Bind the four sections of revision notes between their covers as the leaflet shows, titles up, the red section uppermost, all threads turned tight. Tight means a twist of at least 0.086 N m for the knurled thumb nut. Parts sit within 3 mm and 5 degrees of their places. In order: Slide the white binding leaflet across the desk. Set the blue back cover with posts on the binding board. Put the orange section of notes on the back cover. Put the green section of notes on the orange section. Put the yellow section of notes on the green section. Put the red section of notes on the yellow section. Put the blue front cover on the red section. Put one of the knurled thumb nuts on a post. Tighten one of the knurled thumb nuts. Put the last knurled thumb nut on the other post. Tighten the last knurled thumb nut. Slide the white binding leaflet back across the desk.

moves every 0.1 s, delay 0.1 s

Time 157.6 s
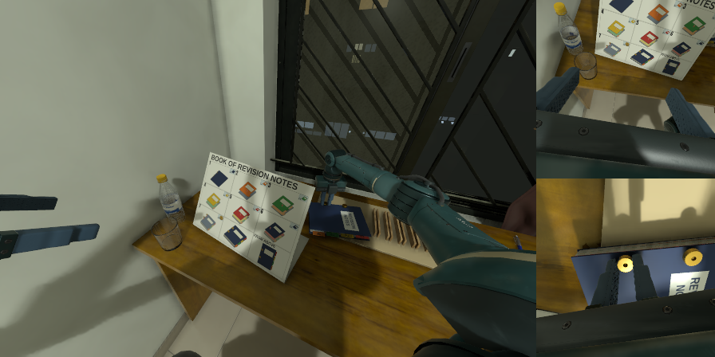C534 R559629394500600500600500498019e579563322 L424549297531563572590506457110e370564215

R500501500500500500500
hold
R500501500500501500500
R500501500500508500500
R500501500500518500500
R500501500500534500500
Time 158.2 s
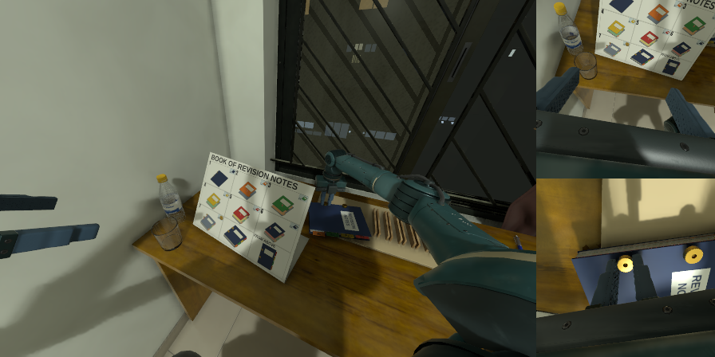C534 R559629394500600500599500486019e579564322 L424549297531563572590506457110e370564215

R500501500500548500500
R500501500500555501500
R500501500500556501500
R500501500500556500500
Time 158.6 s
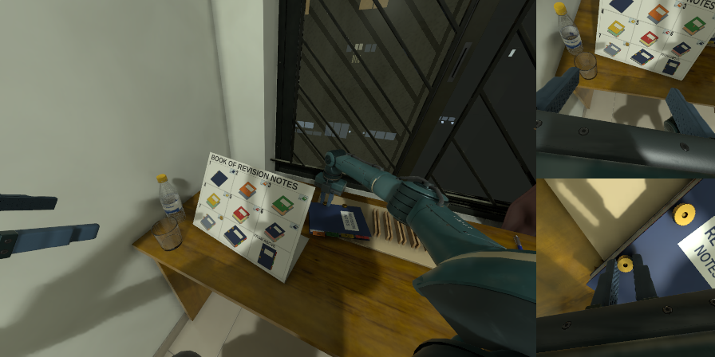C534 R559629394500600500562500422019e578565322 L424549297531563572590506457110e370564215

R500501500500556500500
R500501500500557500500
R500501500500557500500e500500499
R500501500500556501500
